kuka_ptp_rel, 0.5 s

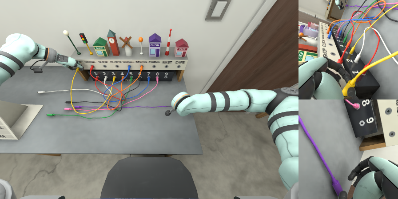R joints 72 54 -80 126 76 -129 127, 455 -191 21, 0 -42 -91, 100 -2 0, 15, tips 14 20 90, 14 58 91, 5 36 62. L joints 68 71 -51 59 145 -79 -76, 628 407 120, 39 4 -92, -11 99 0, 2, tips 15 -28 90, 17 -47 92, 5 -38 52. Torso joints 196. Base. Head 0 46. Camera 168 2 503, 55 0 -83, 0 -100 0

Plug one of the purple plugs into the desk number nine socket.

R: PTP_REL {A1 -2.45, A2 -1.61, A3 -1.27, A4 -2.48, A5 -4.81, A6 2.46, A7 -1.31}
R: GRIP(5.5)
R: SET_thumb({thumb_x -0.4, thumb_y 5.0, thumb_z 0.1})
R: SET_index({index_x 1.0, index_y -7.4, index_z 0.1})
L: PTP_REL {A1 1.10, A2 -1.76, A3 -0.09, A4 -3.16, A5 -0.03, A6 -1.33, A7 -0.54}
L: GRIP(0.0)
L: SET_thumb({thumb_x 1.0, thumb_y -4.3, thumb_z -2.4})
L: SET_index({index_x 0.8, index_y 4.7, index_z -3.5})
